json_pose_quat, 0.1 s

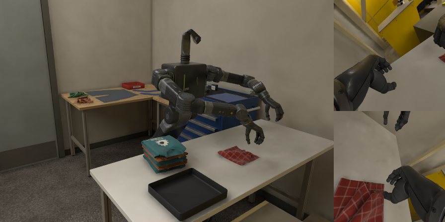R 540 77 901, 1 3 -100, 38 93 3, 30, tips 15 25 124, 21 69 125, 4 69 125, -13 70 122, -27 72 109. L 509 315 987, 17 1 -99, -99 -1 -17, 39, tips 14 -20 125, 21 -74 125, 4 -74 125, -12 -74 121, -28 -77 109. Base. Camera 1322 -1121 1482, -77 57 -29, 59 81 2
{"right": {"position": [0.540, 0.077, 0.901], "rotation": [0.001, 0.192, 0.981, 0.014], "gripper": 0.030, "thumb": [0.015, 0.025, 0.124], "index": [0.021, 0.069, 0.125], "middle": [0.004, 0.069, 0.125], "ring": [-0.013, 0.070, 0.122], "little": [-0.027, 0.072, 0.109]}, "left": {"position": [0.509, 0.315, 0.987], "rotation": [0.063, -0.707, 0.702, -0.059], "gripper": 0.039, "thumb": [0.014, -0.020, 0.125], "index": [0.021, -0.074, 0.125], "middle": [0.004, -0.074, 0.125], "ring": [-0.012, -0.074, 0.121], "little": [-0.028, -0.077, 0.109]}, "base": [0.000, 0.000, 0.000]}

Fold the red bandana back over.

{"right": {"position": [0.535, 0.070, 0.908], "rotation": [0.000, 0.239, 0.971, 0.007], "gripper": 0.031, "thumb": [0.015, 0.024, 0.124], "index": [0.021, 0.070, 0.125], "middle": [0.004, 0.070, 0.125]}, "left": {"gripper": 0.040, "thumb": [0.015, -0.019, 0.125], "middle": [0.004, -0.073, 0.125]}}
